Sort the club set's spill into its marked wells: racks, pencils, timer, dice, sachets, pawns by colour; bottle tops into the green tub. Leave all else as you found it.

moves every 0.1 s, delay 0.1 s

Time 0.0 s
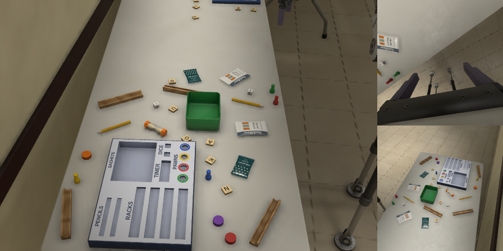C544 R599720638500600500541500591110e687680656

hold
R499496493
R497491482500500500460
R494490467500500500460
R492495455500500500460e482486495
R490500448500500500460e477485494
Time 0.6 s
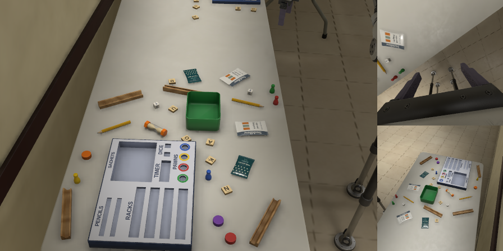C544 R598717629500600500541500591090e684678655

R490503447500500500460e469497498
R490505447500500500460e464506501
R490507447e463501497
R490508447e459504496
R490510447e455507494
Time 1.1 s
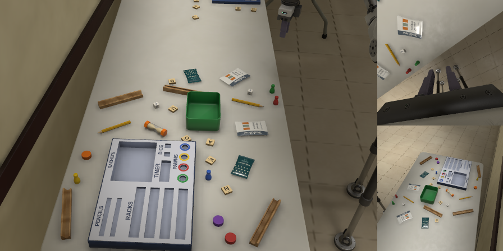C544 R593719601500600501542499591028e669675653

R490512448e456503490
R491514448e454506488
R491517449e452511486
R491521450
R491527454
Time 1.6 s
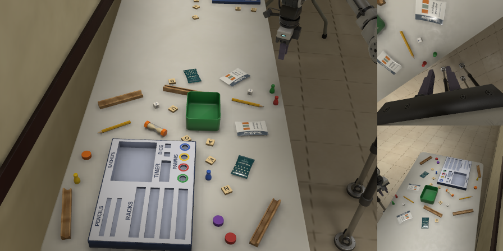C544 R589727575500600501542499591028e645678648

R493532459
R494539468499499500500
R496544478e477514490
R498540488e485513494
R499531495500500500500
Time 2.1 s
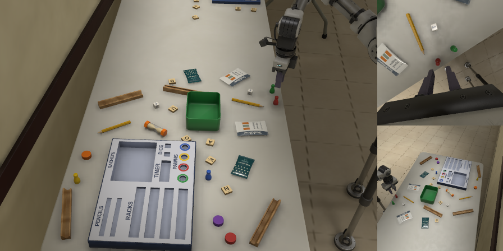C544 R586745558500600500541500591028e628683639

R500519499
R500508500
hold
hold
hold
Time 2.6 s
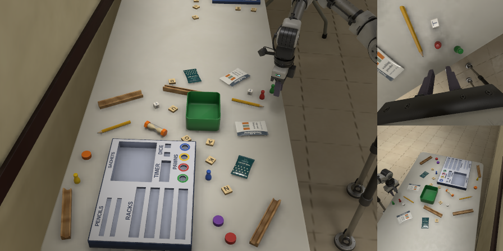C544 R586752557500600500541500591028e625686638

R493497505
R486496509
R484500509
R488505506
R493505504
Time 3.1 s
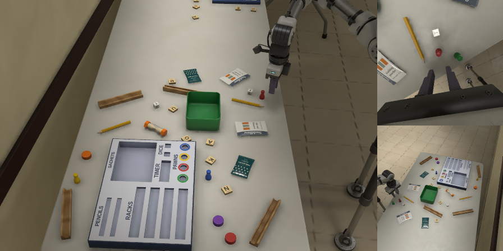C544 R581752560501600500541500591028e626687639

R497502502
hold
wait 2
R492497505
R485495510
R483498512499500500500e502499501
